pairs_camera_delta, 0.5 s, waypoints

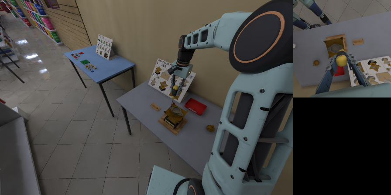R 185 -47 657, 0 70 72, -77 -46 45, 31. Base. Camera 750, 0 -70 -72

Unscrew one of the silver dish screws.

position x=-2 y=+4 z=+0 rotation rx=-0.7 ry=-48.3 rz=-49.5 grip=-9 | base forward=+0 left=+0 turn_left=+0.0
